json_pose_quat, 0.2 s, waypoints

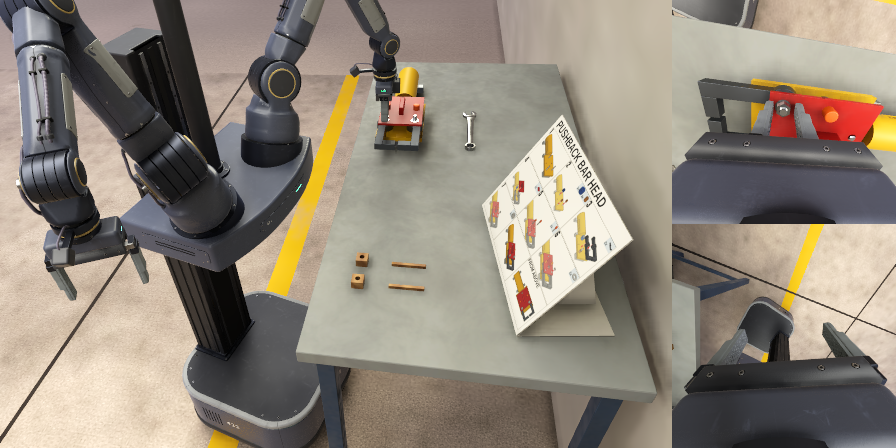R 98 -450 1075, 0 0 -100, -76 -65 0, 110. L 231 515 910, 0 0 -100, -31 95 0, 30. Base. Camera 750 -823 1712, -36 67 -65, 90 42 -7
{"right": {"position": [0.098, -0.450, 1.075], "rotation": [0.000, 0.907, -0.420, 0.000], "gripper": 0.110}, "left": {"position": [0.231, 0.515, 0.910], "rotation": [0.000, 0.155, -0.988, -0.002], "gripper": 0.030}, "base": [0.000, 0.000, 0.000]}

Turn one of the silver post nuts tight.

{"right": {"rotation": [0.003, 0.909, -0.418, -0.001]}, "left": {"position": [0.231, 0.516, 0.910], "rotation": [-0.001, 0.152, -0.988, 0.002], "gripper": 0.002}}
